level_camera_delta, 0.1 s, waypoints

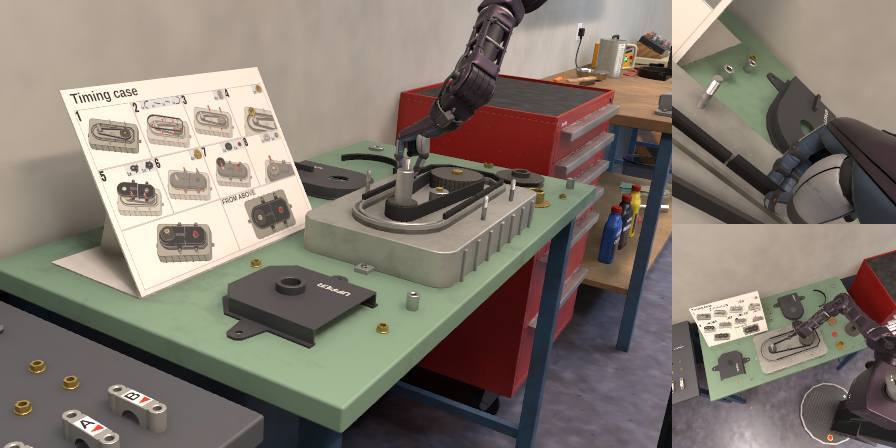R 167 368 1369, 0 100 4, -82 -2 57, 2, tips 13 34 104, 20 47 105, 5 49 105, -8 35 50, -18 34 45. Base. Camera 455, 2 33 94, 100 -7 0

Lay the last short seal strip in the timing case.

R500501500500499500498t500499500i500499500m500499500r500499500l500500500 B500500500
